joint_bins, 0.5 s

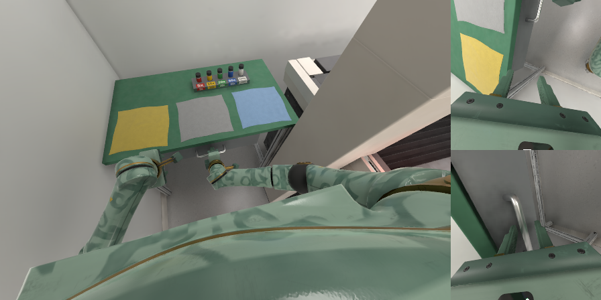R joints 33 11 -82 71 -12 -72 28, 481 -39 683, 82 -1 -57, -57 0 -82, 36. L joints 7 20 -33 129 36 -114 -15, 397 156 837, 50 0 -87, -87 1 -50, 50. Torso joints 334. Base. Camera 131 -16 1352, 46 -12 -88, -24 -97 0

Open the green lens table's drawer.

128 128 128 127 128 128 128 60 128 128 128 128 128 128 128 116 128 128 128 128
